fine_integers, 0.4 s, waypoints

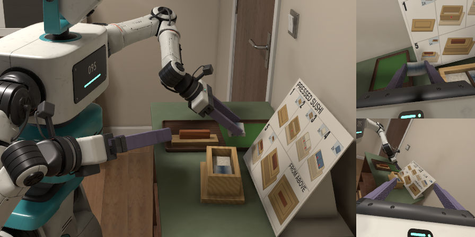R 356 -250 1151, 50 86 -14, 82 -41 40, 128. L 472 325 953, 72 26 -64, 25 -96 -12, 61. Base. Camera 655 -1166 1605, -22 89 -39, 97 25 3
35619,-25000,115070,-15671,-14094,-17436,12800,47179,32460,95294,-26537,-2634,-12156,6113,0,0,0

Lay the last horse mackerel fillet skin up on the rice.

35606,-25016,115069,-15658,-14092,-17437,12800,46222,23226,95639,-26250,-2068,-11854,6067,-7,-4,0
